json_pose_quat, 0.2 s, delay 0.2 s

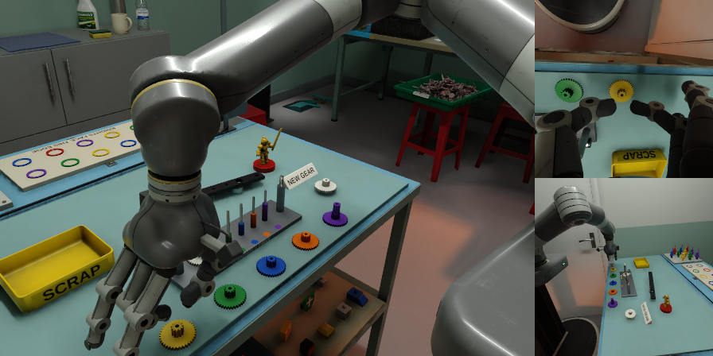R 422 307 64, -1 9 -100, -17 98 9, 19, tips 0 -23 158, 30 98 175, 0 19 161, -30 97 175. Base. Camera 34 471 493, 68 -55 -49, -62 -79 3
{"arm": {"position": [0.422, 0.307, 0.064], "rotation": [0.003, 0.084, -0.995, -0.046], "gripper": 0.019, "thumb": [0.000, -0.023, 0.158], "index": [0.030, 0.098, 0.175], "middle": [0.000, 0.019, 0.161], "ring": [-0.030, 0.097, 0.175]}, "base": [0.000, 0.000, 0.000]}

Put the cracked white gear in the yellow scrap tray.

{"arm": {"position": [0.455, 0.276, 0.113], "rotation": [-0.004, -0.145, -0.988, -0.043], "gripper": 0.021, "index": [0.030, 0.124, 0.158], "middle": [0.000, 0.022, 0.160], "ring": [-0.030, 0.123, 0.158]}}
